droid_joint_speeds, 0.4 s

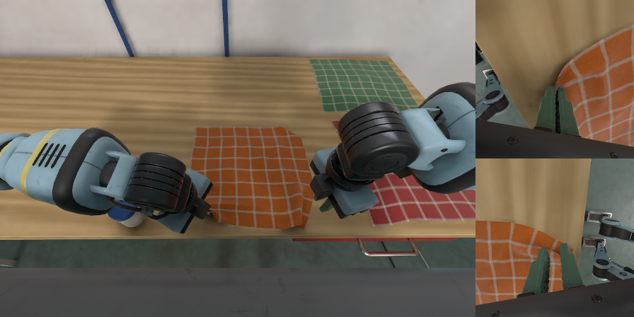R joints 115 47 -91 136 83 -92 163, 359 -181 881, 3 -6 -100, -96 -26 -1, 15. L joints 106 36 -96 134 -118 81 160, 364 87 821, 17 -14 -98, 85 -48 22, 2. Torso joints 385. Base. Head 0 55. Camera 194 0 1276, 57 0 -82, 0 -100 0

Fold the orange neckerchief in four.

[-0.20, -0.20, -0.22, -0.14, -0.29, 0.07, 0.24, 0.86, -0.01, 0.00, -0.01, 0.00, -0.01, -0.01, 0.00, 0.99, 0.003, 0.000, 0.000, 0.000, 0.00, 0.00]
